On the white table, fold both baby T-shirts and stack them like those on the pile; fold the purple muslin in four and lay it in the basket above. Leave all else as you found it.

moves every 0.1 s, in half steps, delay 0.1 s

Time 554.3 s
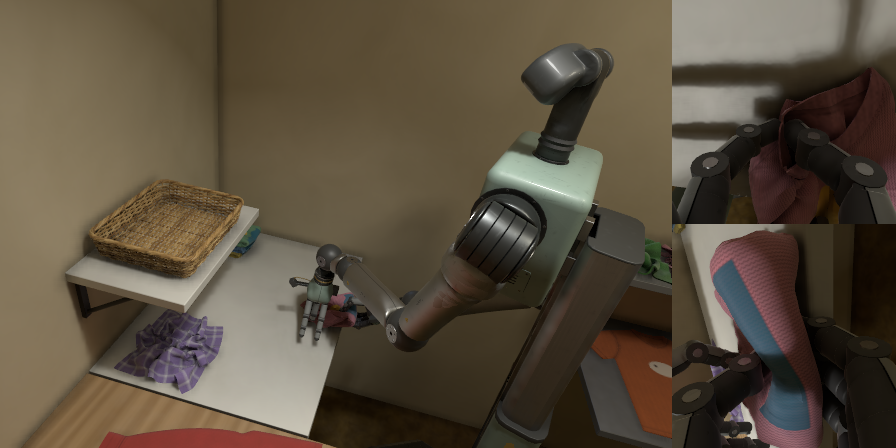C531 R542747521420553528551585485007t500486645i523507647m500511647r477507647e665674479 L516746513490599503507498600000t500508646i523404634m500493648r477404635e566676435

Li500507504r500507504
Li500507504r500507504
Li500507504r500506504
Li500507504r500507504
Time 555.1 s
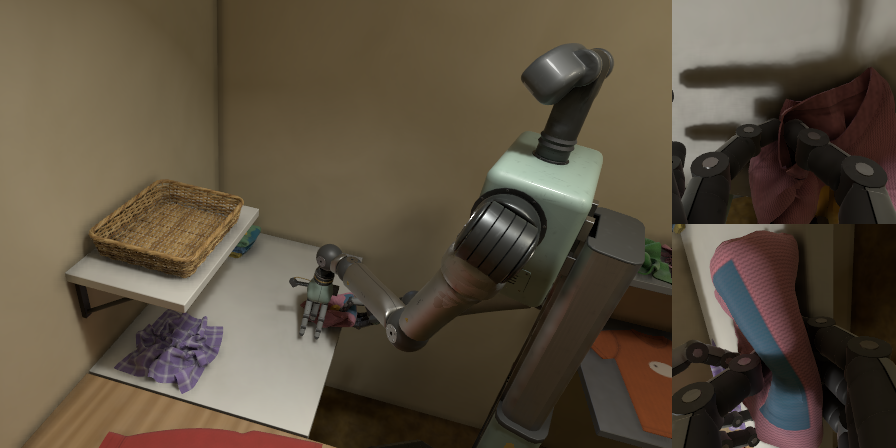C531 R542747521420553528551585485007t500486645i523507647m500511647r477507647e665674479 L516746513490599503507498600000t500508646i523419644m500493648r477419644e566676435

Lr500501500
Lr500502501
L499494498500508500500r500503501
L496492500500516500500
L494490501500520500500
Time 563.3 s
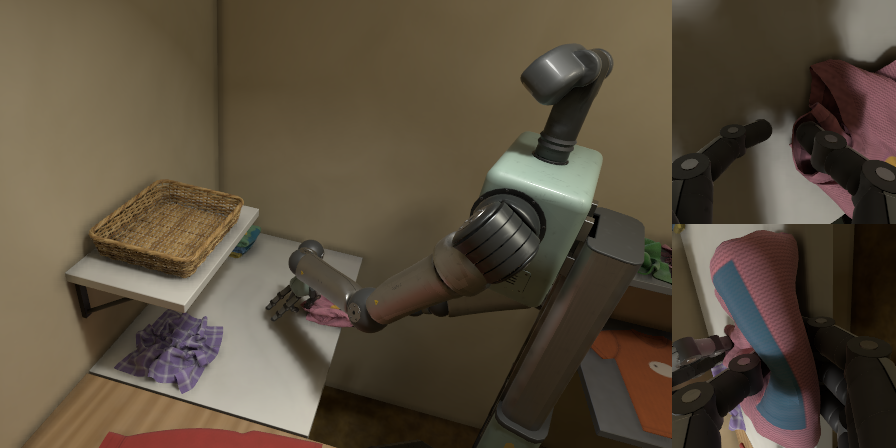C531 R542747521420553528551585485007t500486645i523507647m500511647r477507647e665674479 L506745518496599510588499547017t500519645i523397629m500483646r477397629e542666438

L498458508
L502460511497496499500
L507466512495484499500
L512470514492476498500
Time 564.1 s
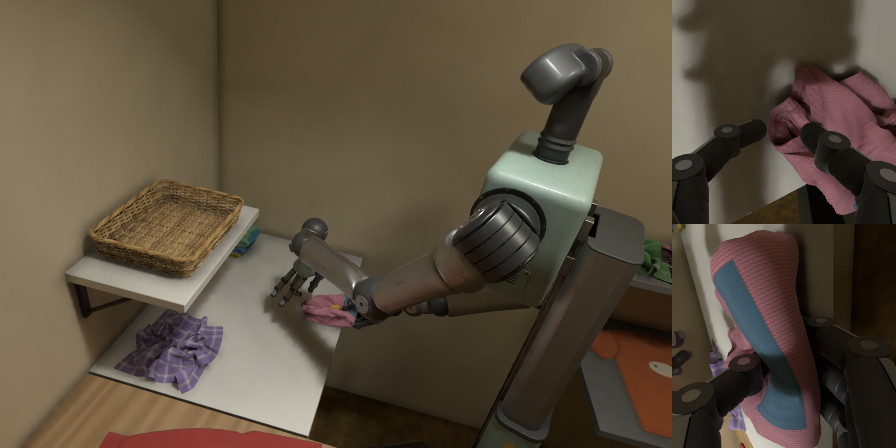C531 R542747521420553528551585485007t500486645i523507647m500511647r477507647e665674479 L508731523497600504577500563023t500521645i523397629m500480646r477397629e548665446

L511470512494472497500
L510478510495480499500
hold
hold
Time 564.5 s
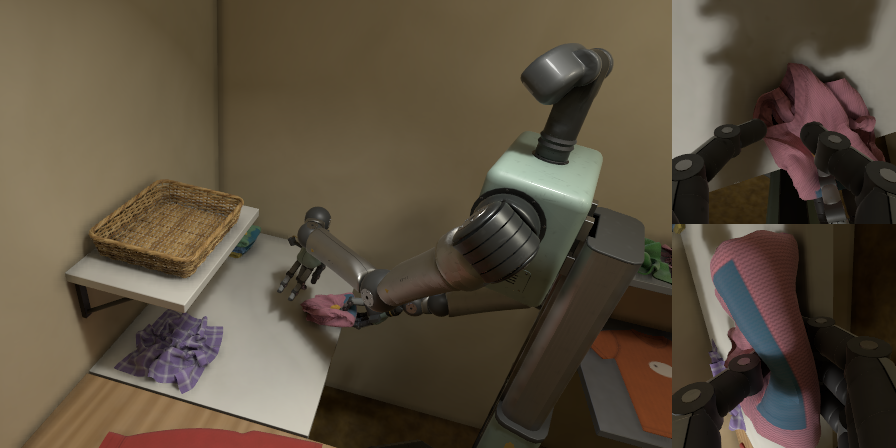C531 R542747521420553528551585485007t500486645i523507647m500511647r477507647e665674479 L510725526499600498564502577023t500521645i523397629m500480646r477397629e550663451

hold
hold
L500502500503512501500t500502500m500499500
L498508501505526501500
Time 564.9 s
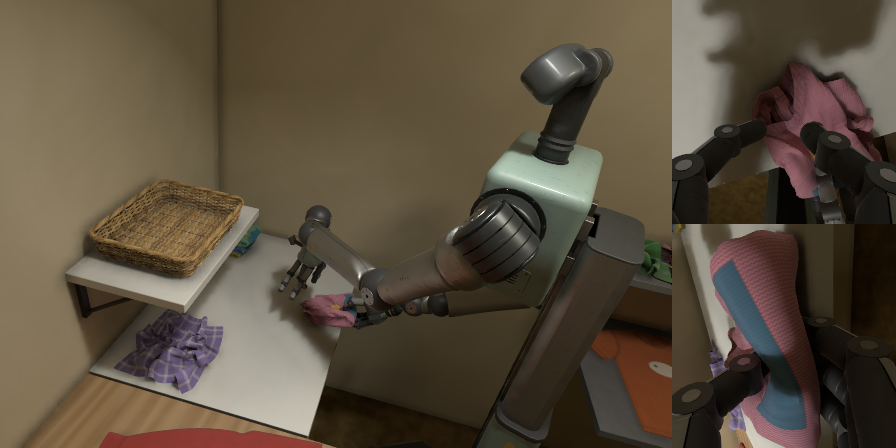C531 R542747521420553528551585485007t500486645i523507647m500511647r477507647e665674479 L510725526498600498564503577023t500521645i523397629m500480646r477397629e550663452

L498510501505532501500
L498508501505532501500
L498508501505532501500
L498508501505532501500
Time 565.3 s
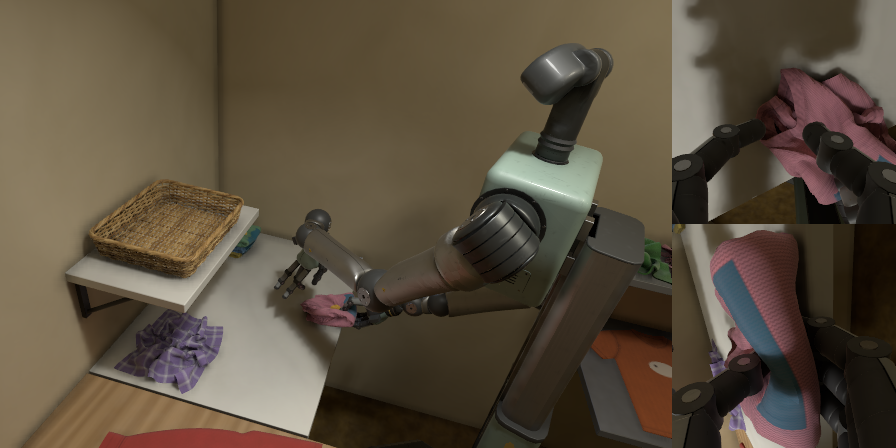C531 R542747521420553528551585485007t500486645i523507647m500511647r477507647e665674479 L510728527497600502580501560026t500523645i523397629m500479646r477397629e548663450

L498508504505530501500
L497510502505530501500
L498510501504532500500
L498508501504532500500e476488498
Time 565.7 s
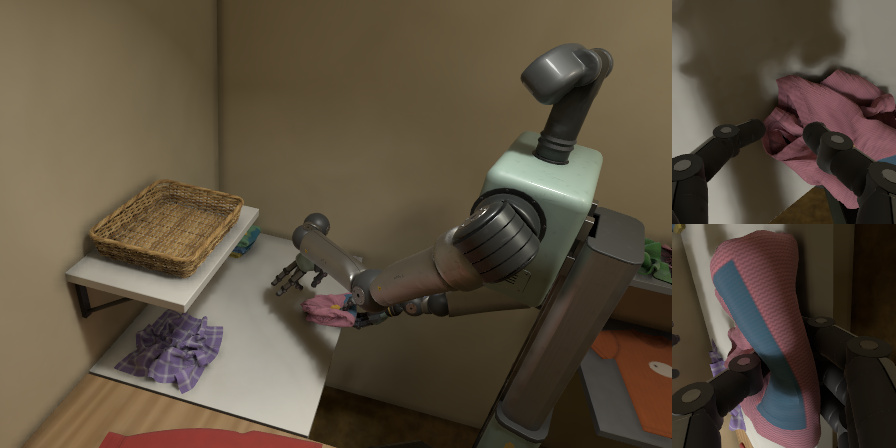C531 R542747521420553528551585485007t500486645i523507647m500511647r477507647e665674479 L509730527497600506592500539026t500523645i523397629m500479646r477397629e545662449

L499508503505532501500
L498510501505530501500
L498510501507530500500
L497508502507530500500
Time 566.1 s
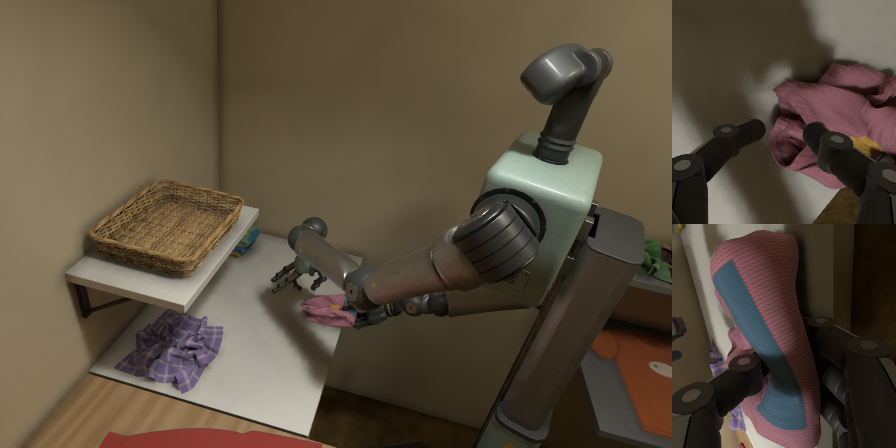C531 R542747521420553528551585485007t500486645i523507647m500511647r477507647e665674479 L508733528499599510599499516026t500523645i523397629m500479646r477397629e541660448

L497508502505532501500
L499508503505532501500
L498508504505530501500
L497510502505530501500
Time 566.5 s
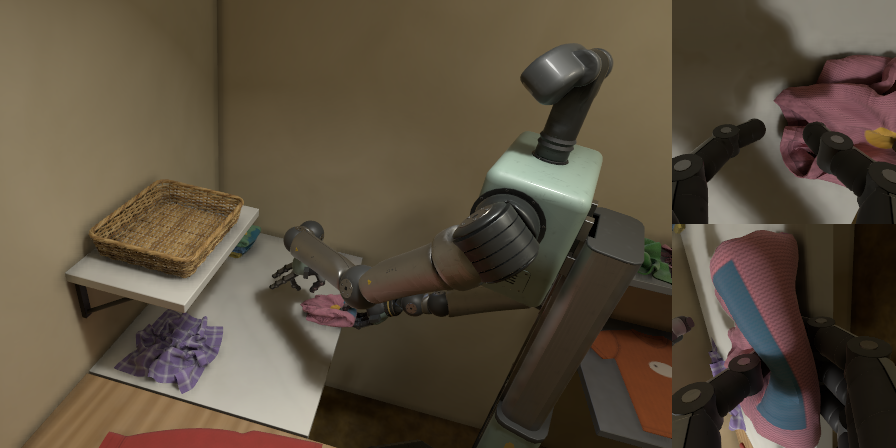C531 R542747521420553528551585485007t500486645i523507647m500511647r477507647e665674479 L507735529501599515600500493026t500523645i523397629m500479646r477397629e538658447

L498508501505530501500
L498508501505532501500
L498508504505532501500
L498508501504528500500
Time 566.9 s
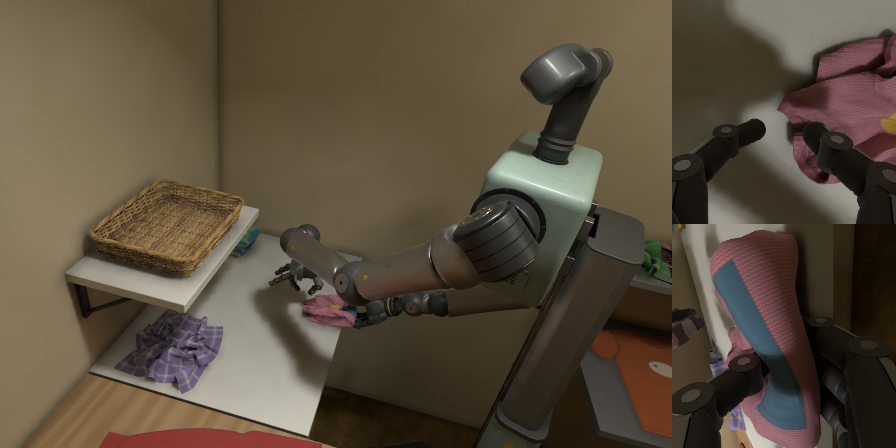C531 R542747521420553528551585485007t500486645i523507647m500511647r477507647e665674479 L506737530504598518595502469026t500523645i523397629m500479646r477397629e535656447

L500504500503518501500
hold
hold
hold
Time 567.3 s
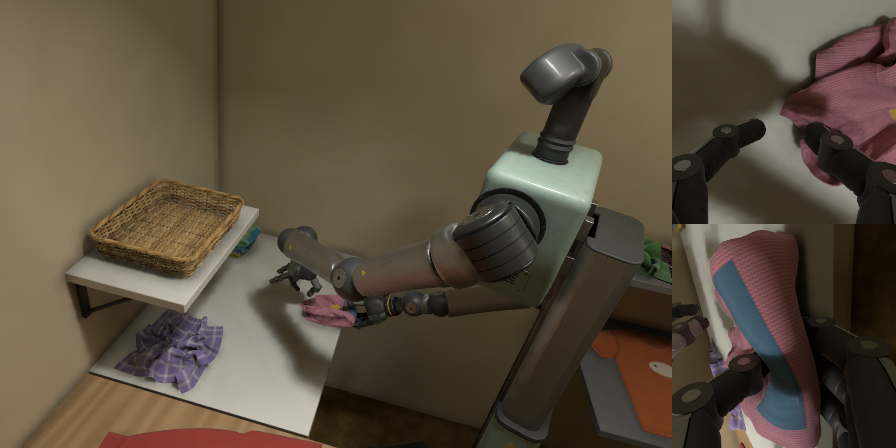C531 R542747521420553528551585485007t500486645i523507647m500511647r477507647e665674479 L506738531505598519591503459026t500523645i523397629m500479646r477397629e533654448

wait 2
R501498497 L500498496500498500500 B500500498
R499498494 L499498491 B501501496
R498498489500498500500 L498498485500498500500 B503502493
R498500485500496500500 L498498480500496500500 B504502490
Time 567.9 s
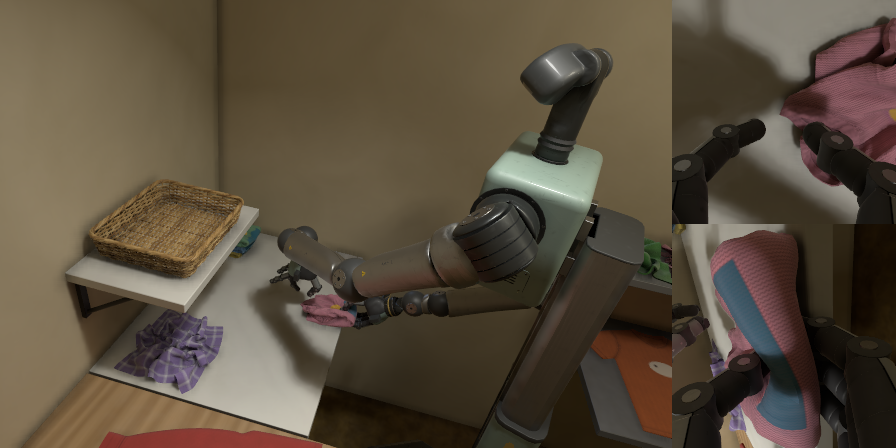C531 R542747521420553528551585485007t500486645i523507647m500511647r477507647e665674478 L506738531505598518591503459026t500523645i523397629m500479646r477397629e533655448

R497500483500494500500 L495500475500494500500 B504502487
R498500480500492500500 L496498472500494500500 B505503484
R499498478500492500500 L495498468500492500500 B506504482
R498498473500492500500 L494498466500492500500e494512469 B507504480
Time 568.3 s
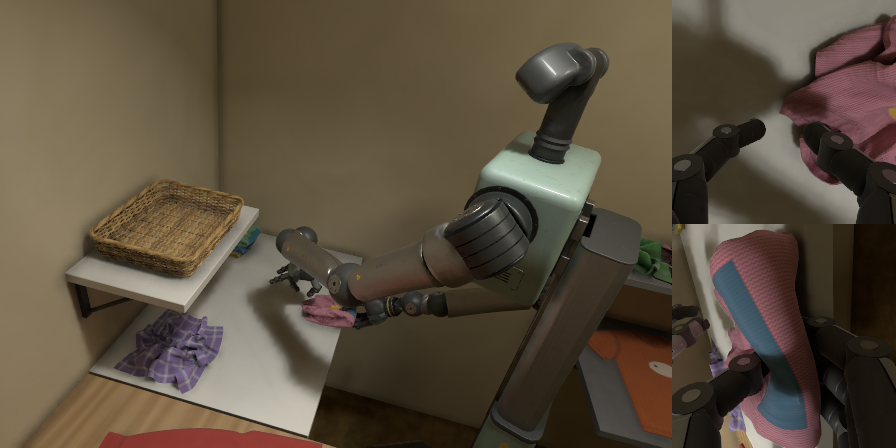C531 R541747521420553528551585485007t500486645i523507647m500511647r477507647e664674477 L506738530506598518591502459026t500523645i523397629m500479646r477397629e531658446

R497498474500492500500 L494500462500492500500 B507504479
R497498474498490501500 L493498460500492500500 B507504478
R497498474498490501500 L493498460500490500500 B507504477
R497498471500492500500 L494498462500490500500 B507504477
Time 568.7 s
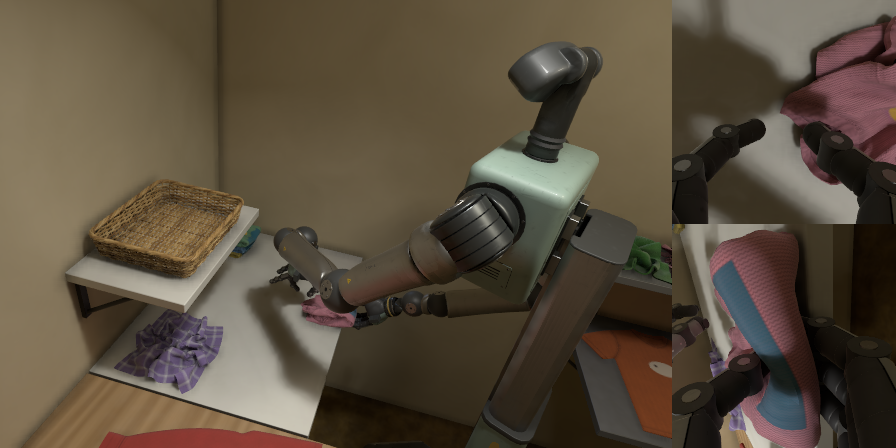C531 R541747521420553527551585485007t500486645i523507647m500511647r477507647e663674475 L506738530505598519591503459026t500523645i523397629m500479646r477397629e527662445

R498498473500492500500 L496500461500492500500 B507504478
R498500473500490500500 L495500464500492500500 B507504479
R498500476500492500500 L493498465500492500500 B507504480
R498500476500492500500 L495498468499494498500 B507504481
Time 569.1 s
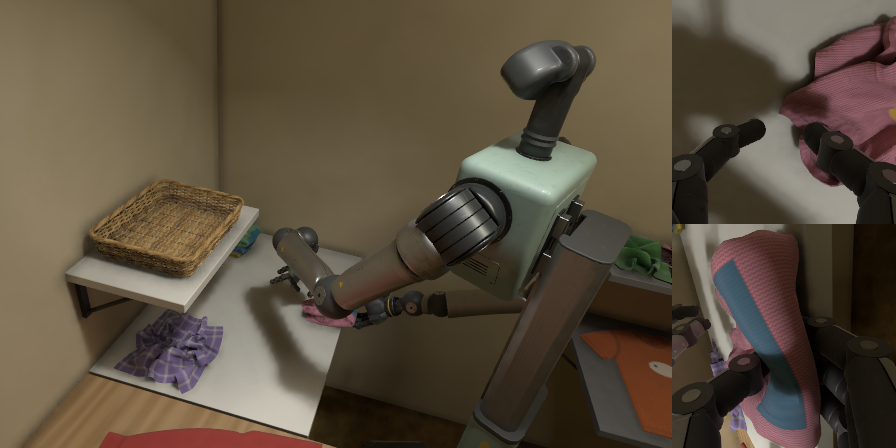C531 R542747521420553527551585485007t500486645i523507647m500511647r477507647e663674473 L506738530505598519591503460026t500523645i523397629m500479646r477397629e523666444

R497498479500494500500 L495498471500494500500 B506503483
R499498482500494500500 L497500474500494500500 B505503485
R500498484501494502500 L500498479498494501500 B503502488
R502498487 L500498484 B503502490
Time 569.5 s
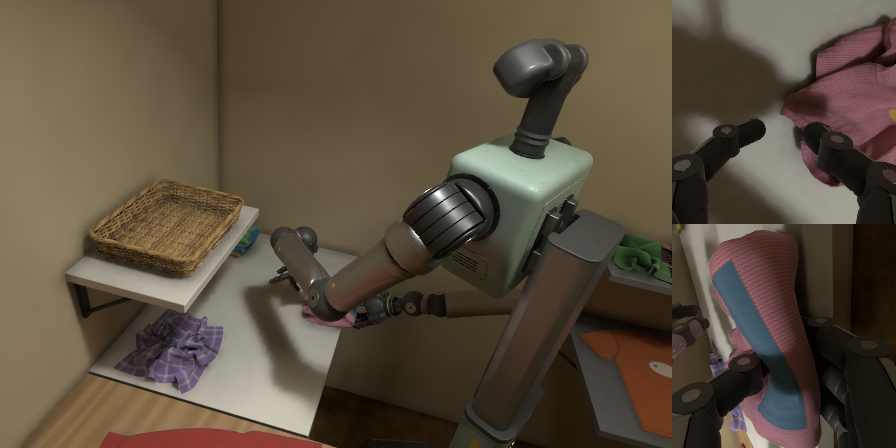C531 R542747521420553528551585485007t500486645i523507647m500511647r477507647e661674471 L506738531506598519591503459026t500523645i523397629m500479646r477397629e521668444

R500498493500498500500 L500498488500498500500 B502501493
hold
R500498500
L502498499
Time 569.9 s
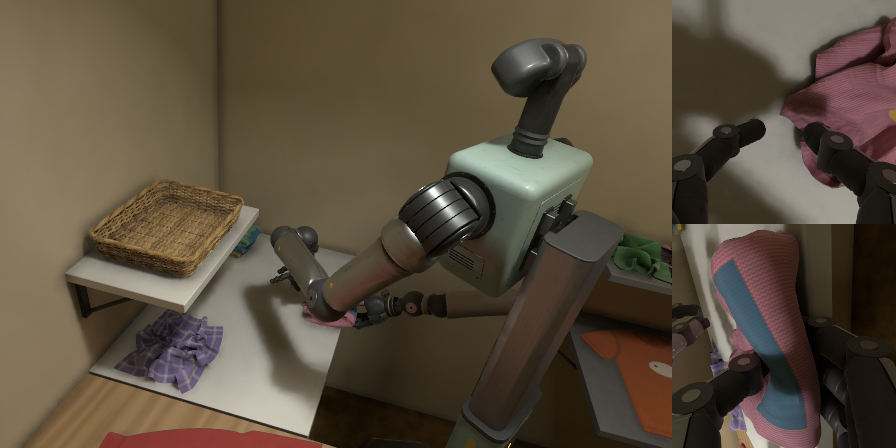C531 R542747521420553528551585485007t500486645i523507647m500511647r477507647e661674470 L507738531506598519591503459026t500523645i523397629m500479646r477397629e520668445

hold
hold
hold
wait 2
L502510503
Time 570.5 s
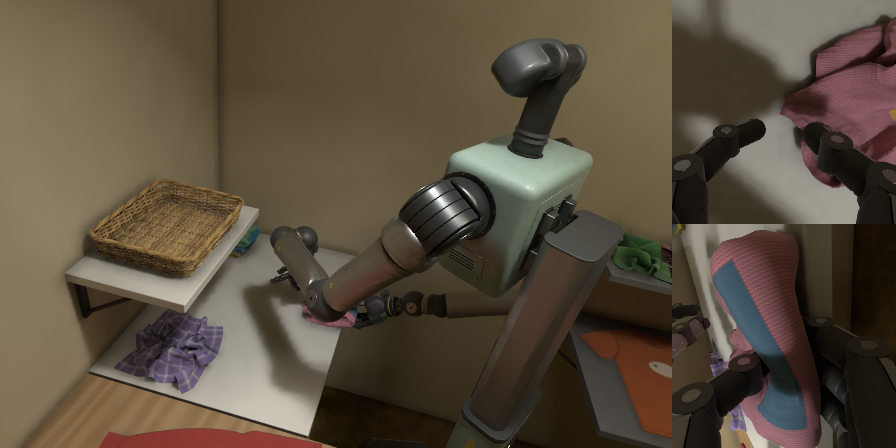C531 R542747521420553528551585485007t500486645i523507647m500511647r477507647e661674470 L506738531506598519591502459026t500523645i523397629m500479646r477397629e520668445

L503524510
L504530511
L503530510
L503530510
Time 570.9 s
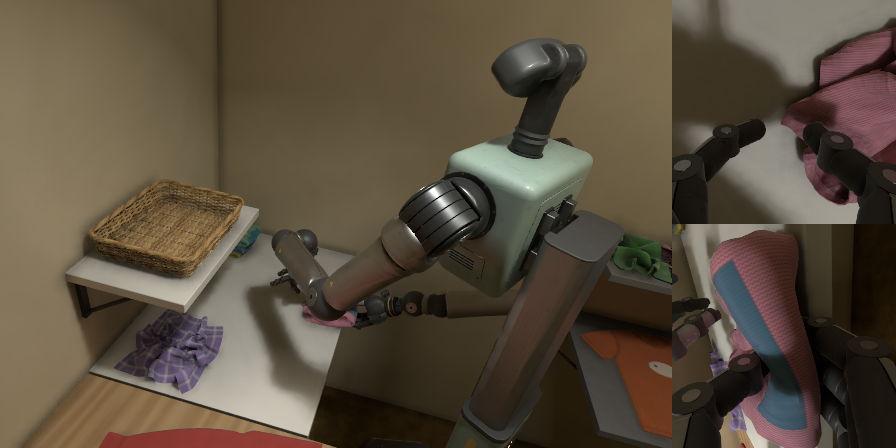C531 R542747521420553528551585485007t500486645i523507647m500511647r477507647e661674470 L507743532506598518591502459026t500523645i523397629m500479646r477397629e520668446

L505528509
L503516505
hold
hold
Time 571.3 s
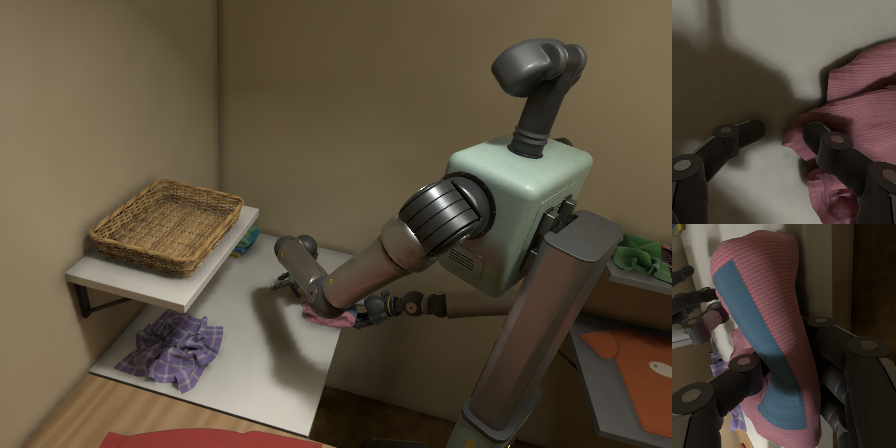C531 R542747521420553528551585485007t500486645i523507647m500511647r477507647e661674470 L507748534506598518591502459026t500523645i523397629m500479646r477397629e520668447

hold
hold
L502502499
L502504499
L502504499
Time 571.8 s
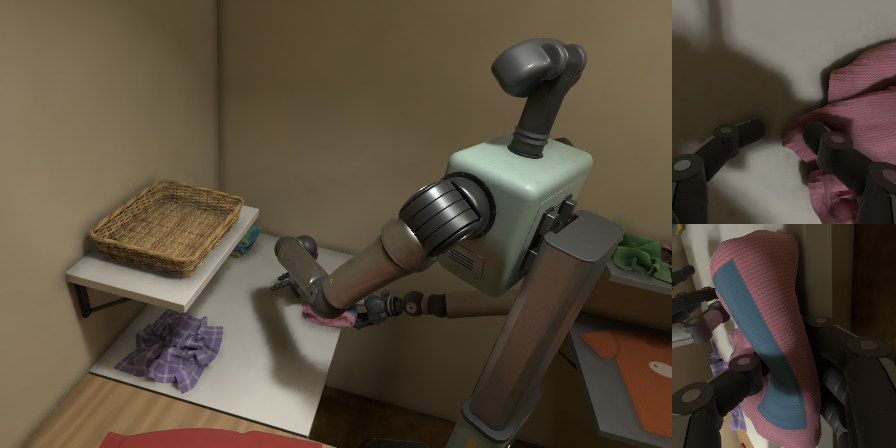C531 R542747521420553528551585485007t500486645i523507647m500511647r477507647e661674470 L507749534506598519591502459026t500523645i523397629m500479646r477397629e520668447

L502504499
L502506499
L502506499
L502506499t500499501
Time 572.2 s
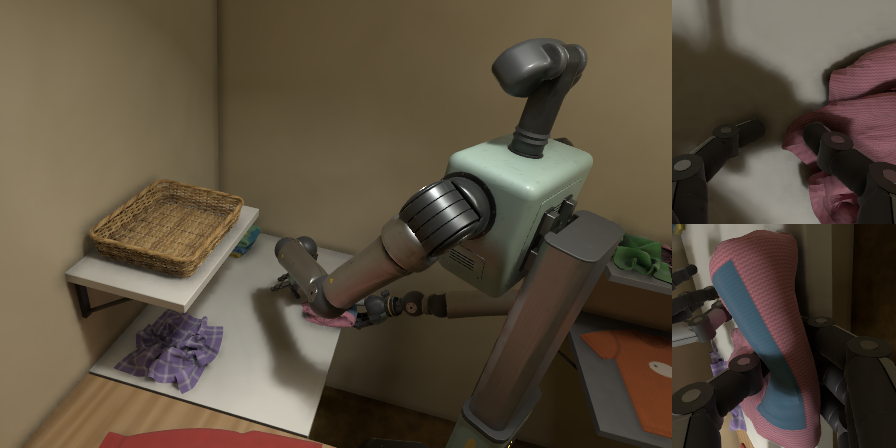C531 R542747521420553528551585485007t500486645i523507647m500511647r477507647e661674470 L507750534506598519591502459026t500523644i523397629m500479646r477397629e520668447

hold
L501504497
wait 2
Lt500498500m500501500
Lt500495500m500504500
L502504499
Lt500495500m500504500
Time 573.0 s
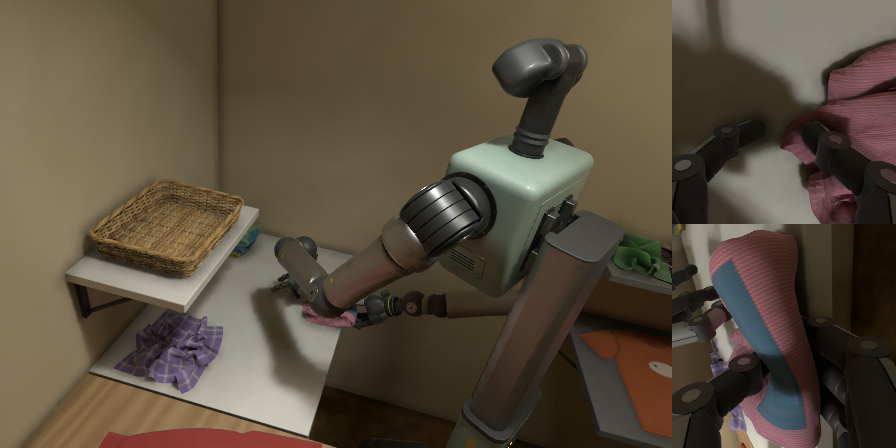C531 R542747521420553528551585485007t500486645i523507647m500511647r477507647e661674470 L507750534506598519591502459024t500521645i523397629m500480646r477397629e520668447

Lt500495500m500504500
Lm500504500
Lt500496500m500504500
Lt500496500m500504500
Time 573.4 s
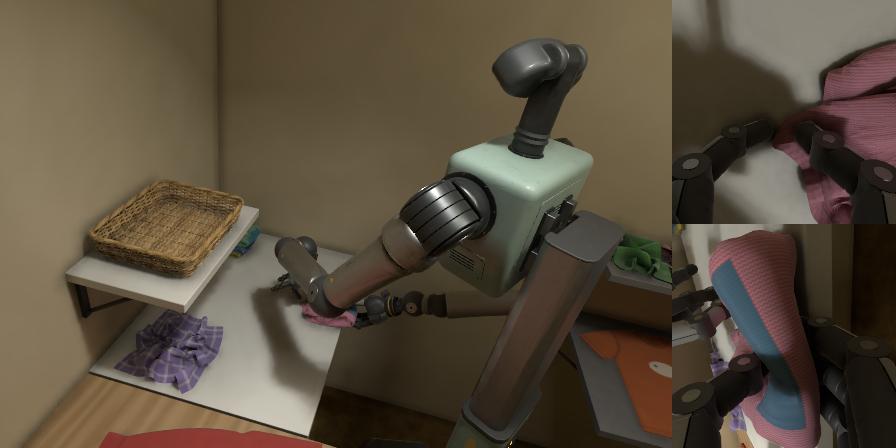C531 R542747521420553528551585485007t500486645i523507647m500511647r477507647e661674470 L507750535506598519591502459014t500517645i523397629m500485646r477397629e520668447

Lt500496500m500504500
Lt500496500m500505500
Lt500496500m500505500
Lt500496500m500505500
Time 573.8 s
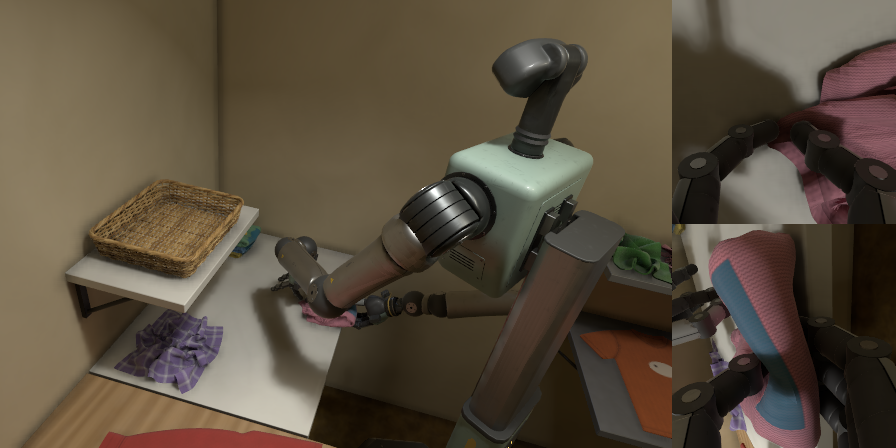C531 R542747521420553528551585485007t500486645i523507647m500511647r477507647e661674470 L507750535506598519591502459006t500513645i523397629m500489646r477397629e520668447

Lt500496500m500505500
Lt500496500m500505500
Lt500501500m500505500
Lt500501500
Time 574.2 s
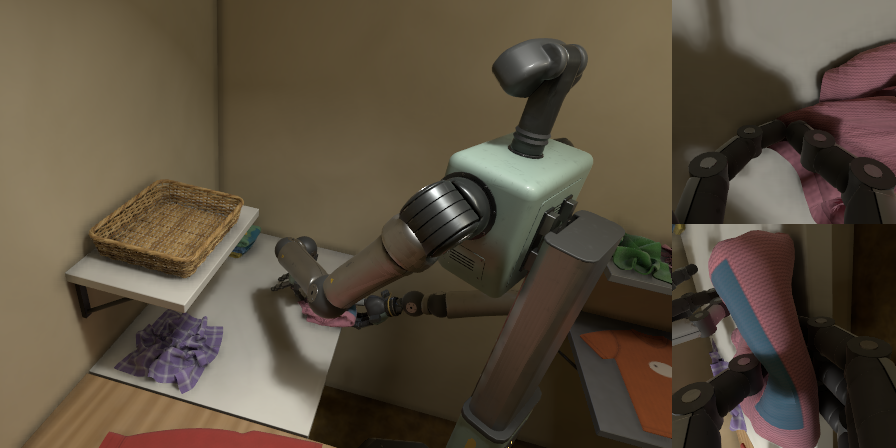C531 R542747521420553528551585485007t500486645i523507647m500511647r477507647e661674470 L507750535506598519591502459000t500510645i523397629m500495647r477397629e520668447

Lt500489495i500502502m500516491r500502502
L501504497t500479490i500505504m500529480r500505504
Lt500472483i500506505m500537469r500506505
L501504497t500473484i500506505m500537470r500506505
